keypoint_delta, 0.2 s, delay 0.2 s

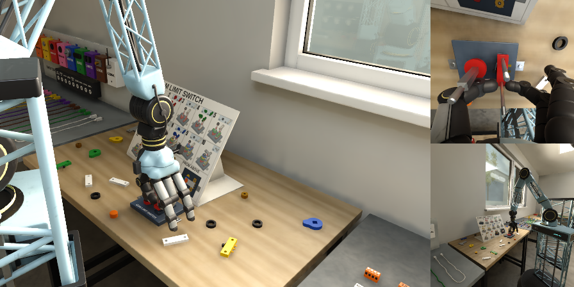R -135 594 851, 4 100 -4, 72 -5 -69, 13, tips 0 -20 158, 30 94 176, 0 16 160, -30 95 176. Camera 636, 1 43 90, 100 -3 0

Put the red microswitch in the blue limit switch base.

R500509499497499505503499498t500499500i500500500m500501500r500500500
